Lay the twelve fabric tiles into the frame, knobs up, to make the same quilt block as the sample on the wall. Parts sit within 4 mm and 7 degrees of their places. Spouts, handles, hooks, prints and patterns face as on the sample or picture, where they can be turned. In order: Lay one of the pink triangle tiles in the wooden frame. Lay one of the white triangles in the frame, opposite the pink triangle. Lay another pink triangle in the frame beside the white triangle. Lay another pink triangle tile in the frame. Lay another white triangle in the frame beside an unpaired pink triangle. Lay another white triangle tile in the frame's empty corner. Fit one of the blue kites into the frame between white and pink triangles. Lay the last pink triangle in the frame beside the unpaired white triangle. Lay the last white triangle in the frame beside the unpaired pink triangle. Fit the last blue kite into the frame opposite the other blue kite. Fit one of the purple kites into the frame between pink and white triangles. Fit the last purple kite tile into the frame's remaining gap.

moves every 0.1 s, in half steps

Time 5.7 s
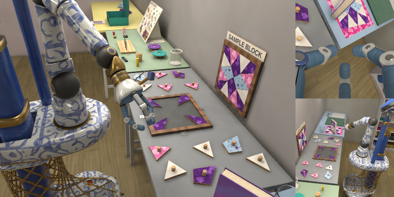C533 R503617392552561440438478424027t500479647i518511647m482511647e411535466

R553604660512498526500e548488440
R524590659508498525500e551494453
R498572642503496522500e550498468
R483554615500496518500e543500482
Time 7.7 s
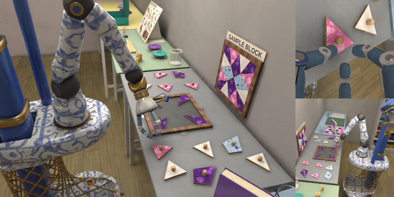C533 R510655421535576446449467421027t500479647i518511647m482511647e446538442

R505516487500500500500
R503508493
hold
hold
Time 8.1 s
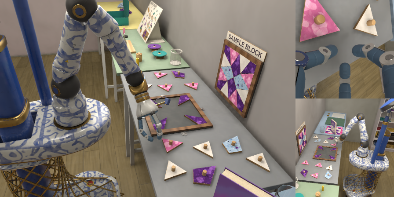C533 R511657420535576446449467421027t500479647i518511647m482511647e448539440

hold
hold
R508500506500498500500
R515500513500494500500
R520502516498486499500
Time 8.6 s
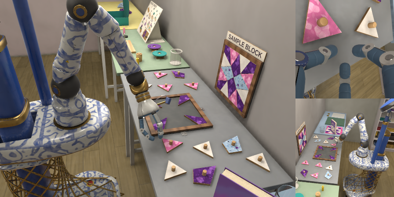C533 R512657421536576447450467420027t500479647i518511647m482511647e449539440

R522502517497482497500
R522502517497480497500
R523500519497478497500
R521500518498480499500
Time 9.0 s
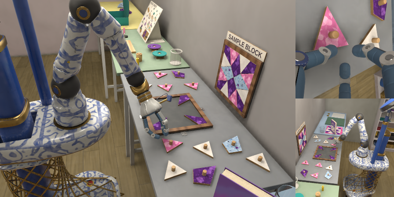C533 R518657425546574451462466414027t500479647i518511647m482511647e451540440

R518502514498484499500
R515502511500490498500
R512500509500494498500
R508500506
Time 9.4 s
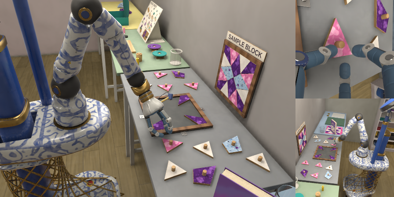C533 R521657428550573454469466411027t500479647i518511647m482511647e452541440

hold
hold
hold
R508510492
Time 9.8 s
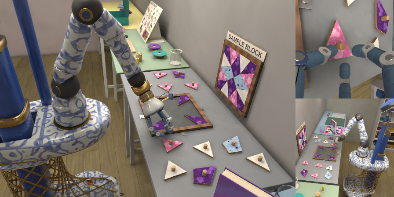C533 R522658428551573454470466411027t500479647i518511647m482511647e453541440

R517522486
R521526483
R519526483
R515520486
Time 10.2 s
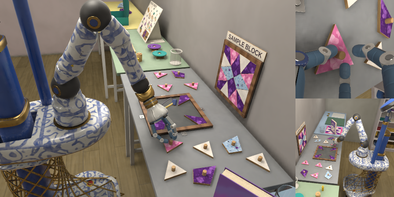C533 R526663425551573454470465411027t500479647i518511647m482511647e460545436

R510514490
R505508495
hold
hold
Rt500503500i498498500m502498500
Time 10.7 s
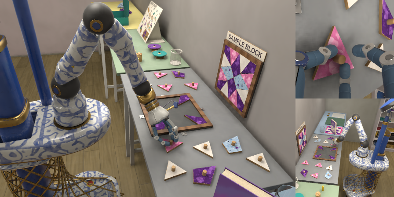C533 R527665424551573454470466411027t500479647i518511647m482511647e462547434

Rt500505500i496497500m504497500
Rt500505500i496497500m504497500
Rt500505500i495497500m505497500
Rt500503499i496498498m504498498
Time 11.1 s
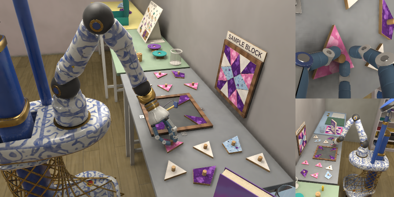C533 R527665424551573454470466411016t500485647i513508647m486508647e462547434

Rt500505497i493496496m507496496
R500498500
R500486500t500506498i496498498m506495497
R500472502
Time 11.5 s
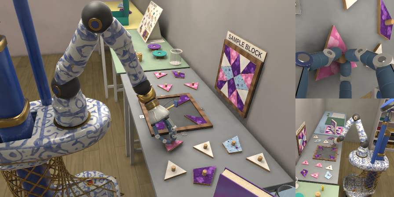C533 R527663424551573454470466411009t500486646i508504643m488509646e461546435

R496458509
R493448522t500504498m505493497
R484448547
R475458571
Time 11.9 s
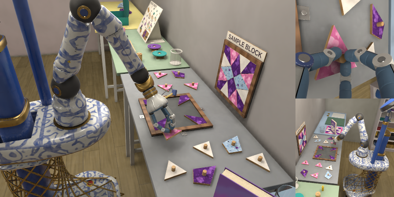C533 R524652431551573454470466411009t500486646i507504643m488509646e451540442

R469474589
R467490596
R469500595500498502500e509502521
R471506589
